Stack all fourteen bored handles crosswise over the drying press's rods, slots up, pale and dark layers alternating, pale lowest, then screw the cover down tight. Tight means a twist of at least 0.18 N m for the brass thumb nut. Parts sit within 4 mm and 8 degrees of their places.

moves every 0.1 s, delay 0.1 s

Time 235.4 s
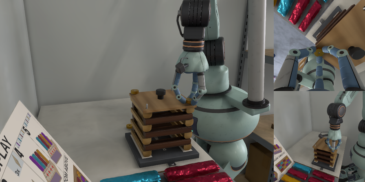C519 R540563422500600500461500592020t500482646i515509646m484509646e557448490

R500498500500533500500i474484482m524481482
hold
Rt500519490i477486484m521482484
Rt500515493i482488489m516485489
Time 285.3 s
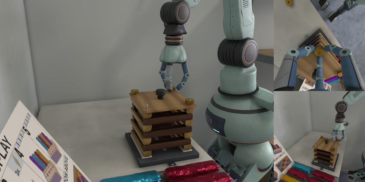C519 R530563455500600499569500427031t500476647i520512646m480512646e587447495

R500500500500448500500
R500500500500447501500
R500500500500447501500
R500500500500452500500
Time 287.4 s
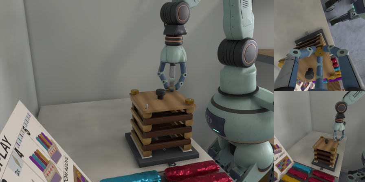C519 R530563455499600500580500440020t500482646i517508646m485510646e587447495

R500499499500556500500
R500499499499555500500
R500499499499556500500
R500499499500555499500i472489482m525482481
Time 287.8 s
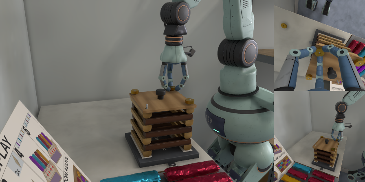C519 R530563455499600500509500400020t500482646i517507646m485510646e587447495

R500499499500556499500
R499499499500556500500
R499499499500556500500
R499499499500555500500i472490483m526482481
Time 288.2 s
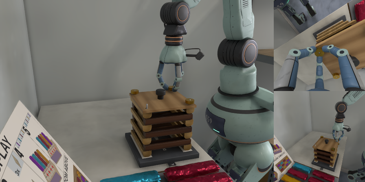C519 R530563455500600500424499435020t500482646i517507646m485509646e586447495

R499499499500555500500
R499499499500555500500
R499499500500556500500
R499499500500555500500
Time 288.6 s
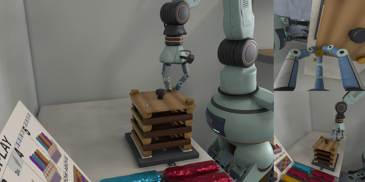C519 R530563455500600500401500511020t500482646i516508646m484509646e586447495

R500499500500555501500
R500498500500556501500m526481480
R500499500500556500500
R499499500500556500500
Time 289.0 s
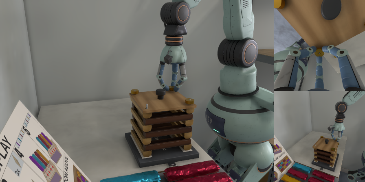C519 R530563455499600500441500581020t500482646i516508646m484509646e587447495

R500498500500556500500
R500499500500555500500
R500499500500556500500
R500498500500552500500
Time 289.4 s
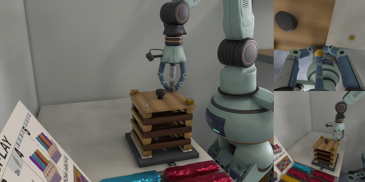C519 R530563455500600499521501598020t500482646i515508646m484509646e586447495

R500498500500533500500
R500499499500511500500i472490483
Rt500517492i479494489m521485486
hold
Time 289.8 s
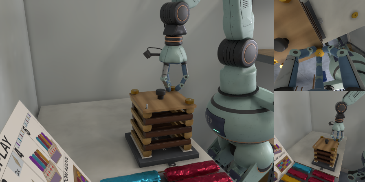C519 R530563455500600499565501576020t500482646i515509646m484509646e586447495

Rt500513493i484492491m518489489
R501499500t500504498i496494497m508499497
Rt500498500i502498500m501503500
Rt500496500i504499500m499504500
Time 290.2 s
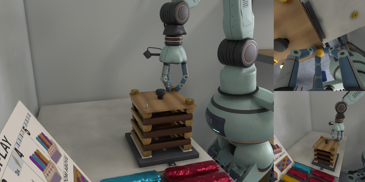C519 R530563455500600499565501576021t500483646i513514646m482505646e586447495

R501499501t500496500i504499500m498504500
Rt500497500
hold
Ri502500500m499502500
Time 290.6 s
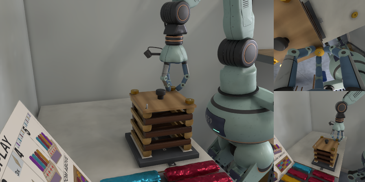C519 R530563455500600499565501576027t500478646i518512646m480509646e587447496

R500500500500496500500t500499500
R500500500500477500500t500499501i502500500
R500500500500456500500
R500500500500446500500m500501500
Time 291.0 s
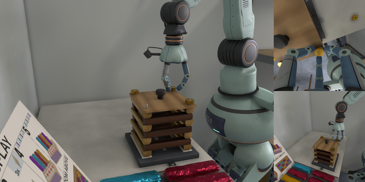C519 R530563455500600499553501584030t500477646i520512646m479511647e587447496

R500500500500444500500t500499500
R500500500500445501500
R500500500500445500500
R500500500500444500500
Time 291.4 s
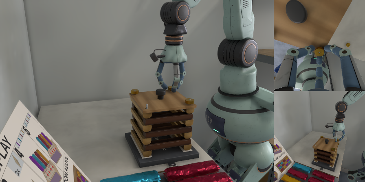C519 R530563455499600499475500597031t500476647i521512646m480512647e587447496

R500500500500444500500
R500500500500445500500
R500500500500445500500
R500500500499445500500
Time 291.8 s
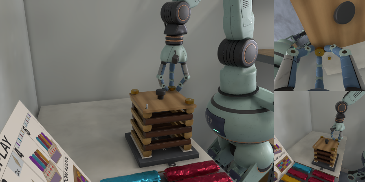C519 R530563455499600500411499546032t500476647i521512646m480512647e587447496

R500500500500445500500
R500500500500445500500
R500500499500444500500
R500500500500445500500
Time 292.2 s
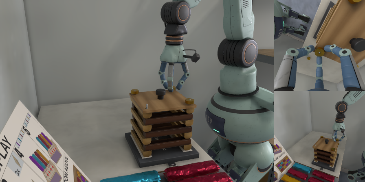C519 R530563455499600499406499465032t500476647i521512646m480512647e587447496

R500500500500444500500
R500500500500445500500
R500500500500444500500
R500500500500445500500
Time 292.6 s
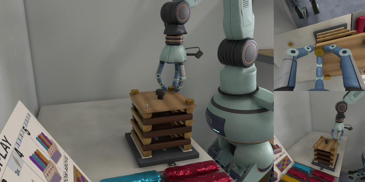C519 R530563455499600499453499412032t500476647i521512646m480512647e587447496

R500500500500444500500
R500500500500444500500
R500500500500444501500
R500500500500445501500
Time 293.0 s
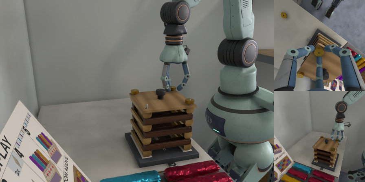C519 R530563455500600499544499410032t500476647i521512646m480512647e587447496

R500500500500444500500
R500500500500445500500
R500500500500445500500
R500500500500444500500
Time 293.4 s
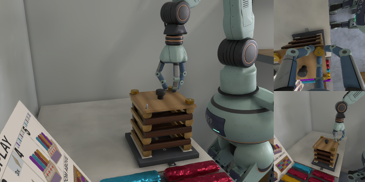C519 R530563455499600499596500471032t500476647i521512646m480512647e587447496

R500500500500448500500
R500500500500468500500
hold
hold
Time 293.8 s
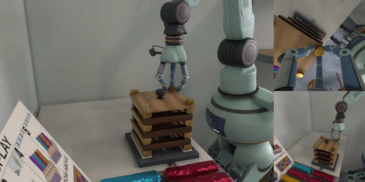C519 R530563455500600500592500539032t500476647i521512646m480512647e587447496

R500500500500500500500
hold
Rt500505500i496497500m504497500
hold
R499501501t500505500m504497500
Rt500501500i499500500m502499500
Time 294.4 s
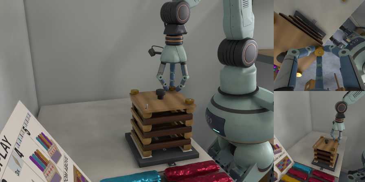C519 R530563455500600500591500541026t500479647i519511647m482510647e587447496

R500501500500505500500t500507497i492495496m509495496
R500500500500524500500t500513494i484491492m517491491
R500500500500544500500t500516492i480488488m521488487
R500500500500554500500i480490488
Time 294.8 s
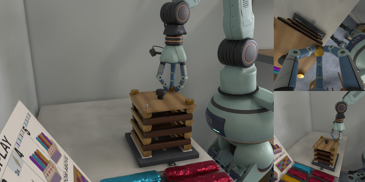C519 R530563455500600500596500526022t500481646i517509646m484510646e586447495

R500500500500555500500t500517491i478489486m522486485
R500499500500555500500t500519490i475489485m524485484
R500499500500556500500t500521488i473488482m526483481
R499499500500555500500
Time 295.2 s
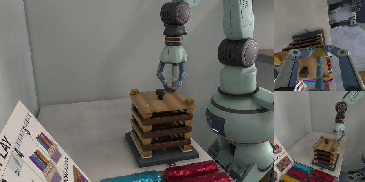C519 R530563455499600499585500448020t500482646i517508645m485510646e587447495

R499499500500556500500
R500499500500556500500t500520489
R499499500500555500500
R499499500500556499500
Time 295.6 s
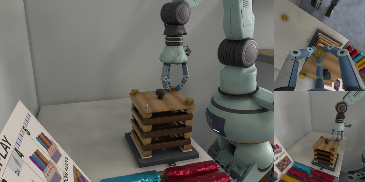C519 R530563456499600499519499402020t500483645i516508645m485510646e587447496

R499499500500556499500
R499499500500555500500i472489483m526482481
R499499500500555500500
R499499500500557500500
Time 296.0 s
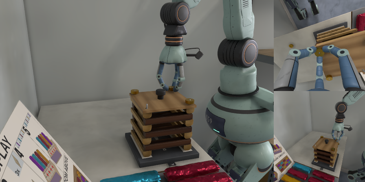C519 R530563455500600499441499420020t500482645i516508645m485510646e587447495

R499499500500556500500
R499499500500555500500
R499499501500556500500
R499499501500556500500
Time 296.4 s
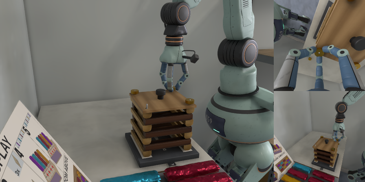C519 R530563455499600499400499491020t500482645i516509645m484509646e587447495

R499499501500556500500
R500499501500556500500
R500499501500555500500
R500499501500556500500i473490483
